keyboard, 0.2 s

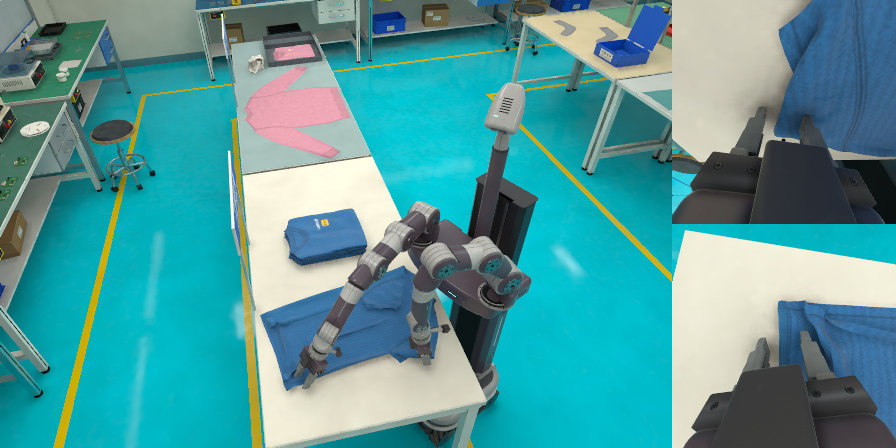R -185 1517 899, -45 85 -27, -55 -2 84, 46. L 262 1518 987, 20 98 4, 1 -5 100, 50. Base. Camera 1536, -3 66 75, 100 4 0

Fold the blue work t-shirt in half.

R> x1 L> f1
